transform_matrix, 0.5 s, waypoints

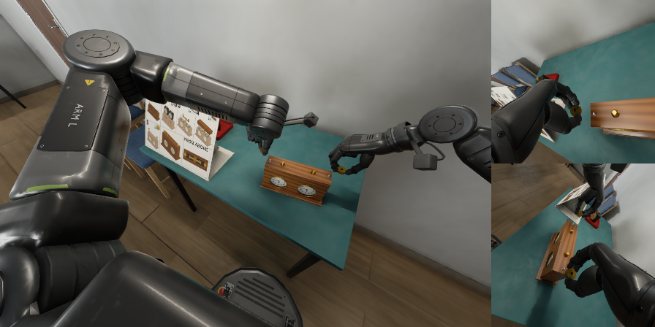R 488 -110 956, 0 0 -100, 19 98 0, 17, tips 15 32 124, 23 64 125, 6 65 125, -10 43 56, -22 42 51. L 483 138 956, 0 0 -100, -89 -45 0, 17, tips 16 -32 124, 24 -64 125, 6 -64 125, -10 -42 56, -22 -42 51. Base. Camera 100 31 1348, 59 27 -76, 39 -92 -3
right matrix: -0.982 0.187 0.000 0.488 0.187 0.982 0.002 -0.110 0.001 0.002 -1.000 0.956; gripper: 0.017; thumb: 0.015 0.032 0.124; index: 0.023 0.064 0.125; middle: 0.006 0.065 0.125; ring: -0.010 0.043 0.056; little: -0.022 0.042 0.051
left matrix: 0.454 -0.891 0.004 0.483 -0.891 -0.454 -0.004 0.138 0.005 -0.001 -1.000 0.956; gripper: 0.017; thumb: 0.016 -0.032 0.124; index: 0.024 -0.064 0.125; middle: 0.006 -0.064 0.125; ring: -0.010 -0.042 0.056; little: -0.022 -0.042 0.051
base: 0.000 0.000 0.000

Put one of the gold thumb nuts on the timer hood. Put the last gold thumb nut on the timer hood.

right matrix: -0.990 -0.143 -0.001 0.488 -0.143 0.990 0.000 -0.094 0.000 0.000 -1.000 0.958; gripper: 0.002; thumb: 0.017 0.050 0.117; index: 0.023 0.055 0.122; middle: 0.006 0.056 0.121; little: -0.021 0.042 0.051
left matrix: 0.742 -0.671 0.000 0.484 -0.671 -0.742 0.000 0.122 0.000 0.000 -1.000 0.957; gripper: 0.002; thumb: 0.017 -0.050 0.117; index: 0.023 -0.055 0.122; middle: 0.006 -0.054 0.121; ring: -0.011 -0.042 0.056
